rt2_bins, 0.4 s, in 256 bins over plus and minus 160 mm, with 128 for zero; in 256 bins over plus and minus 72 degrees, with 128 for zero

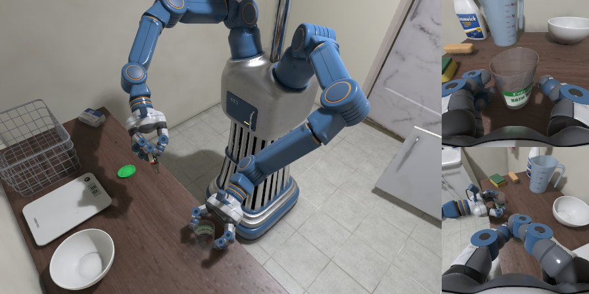R 664 135 210, 30 80 -53, 92 -38 -5, 1, tips 0 -11 117, 17 0 115, -16 24 118. L 662 353 54, 94 16 -31, 17 -99 0, 64, tips 0 44 115, 15 -43 116, -15 -42 115. Camera 873 632 736, -48 -52 -71, -74 67 1

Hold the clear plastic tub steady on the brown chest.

0 128 128 128 128 128 128 255 128 128 128 128 128 128 128 128 128 128 128 128 128 128 128 128 128 126 125 128 131 125 128 131 126
